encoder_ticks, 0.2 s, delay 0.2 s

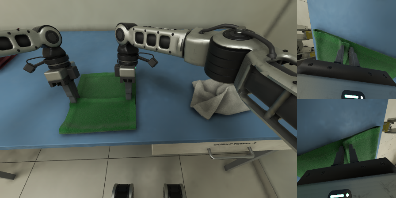R joints 83 -9 -97 46 108 -90 -40, 444 75 829, -36 6 -93, -93 -7 36, 16. L joints 89 49 -105 82 108 -88 -55, 430 277 828, -35 -12 -93, 93 6 -36, 16. Torso joints 356. Base. Head 0 52. Camera 115 0 1222, 62 0 -79, 0 -100 0
2988,1949,945,2566,3278,1019,1593,16,3059,2607,852,2982,3280,1044,1419,16,356,0,0,2048,2049,2639

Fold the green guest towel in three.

3006,1959,943,2589,3242,1058,1600,16,3070,2615,863,2995,3242,1080,1425,16,356,0,0,2048,2049,2639
